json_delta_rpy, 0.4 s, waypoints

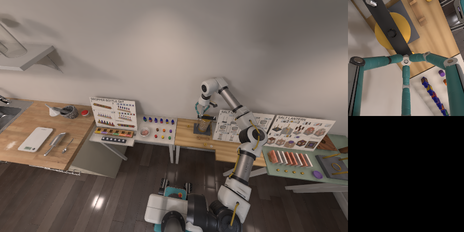R 648 -116 1108, 1 0 -100, -50 86 -1, 14, tips 0 -13 198, 12 7 199, -11 7 199. Base. Camera 77 5 1875, 56 9 -82, 16 -99 0

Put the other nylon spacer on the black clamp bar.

{"arm": {"position": {"x": -0.4, "y": -0.2, "z": -10.8}, "grip": 0.00, "thumb": {"thumb_x": 0.0, "thumb_y": 10.3, "thumb_z": -3.6}, "index": {"index_x": -14.3, "index_y": -8.7, "index_z": -5.8}, "middle": {"middle_x": 14.6, "middle_y": -7.7, "middle_z": -5.3}}, "base": {"forward": 0.0, "left": 0.1, "turn_left": 0.0}}
